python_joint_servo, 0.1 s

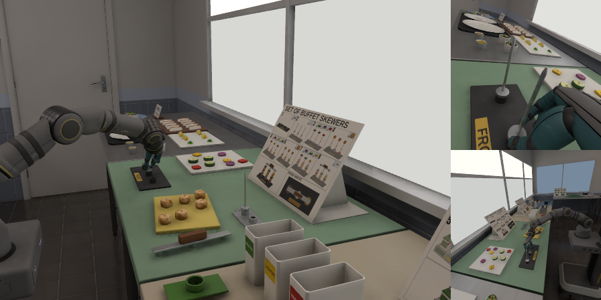R joints -24 54 11 56 33 43 -26, 533 407 44, -32 33 -89, 72 70 0, 10, tips 12 23 105, 13 56 105, 6 36 62. Torso joints 487. Base. Camera 322 -1019 473, 33 91 -25, 94 -34 -1
arm.servo_j([-0.413, 0.940, 0.199, 0.978, 0.584, 0.754, -0.461])
arm.gripper.move(0.010)
arm.move_thumb(0.012, 0.023, 0.105)
arm.move_index(0.013, 0.056, 0.105)
arm.move_middle(0.006, 0.036, 0.062)
torso.move(0.487)
base.move(0.000, 0.000, 0.000)

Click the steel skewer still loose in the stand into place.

arm.servo_j([-0.436, 0.918, 0.177, 0.988, 0.558, 0.746, -0.441])
arm.gripper.move(0.005)
arm.move_thumb(0.012, 0.026, 0.105)
arm.move_index(0.013, 0.052, 0.105)
arm.move_middle(0.005, 0.036, 0.062)
